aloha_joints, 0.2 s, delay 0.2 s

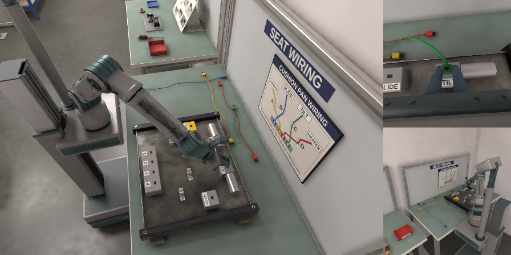R joints 58 42 13 86 43 31 -80, 583 -453 134, 65 -4 -76, -6 -100 0, 18. Torso joints 522. Base. Camera 324 -874 918, 17 62 -77, 96 -27 0
[1.009, 0.732, 0.219, 1.493, 0.749, 0.533, -1.401, 0.16, 0.522, 0.000, 0.000, 0.000]

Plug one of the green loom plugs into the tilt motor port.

[1.008, 0.734, 0.220, 1.494, 0.750, 0.532, -1.401, 0.00, 0.522, 0.000, 0.000, 0.000]
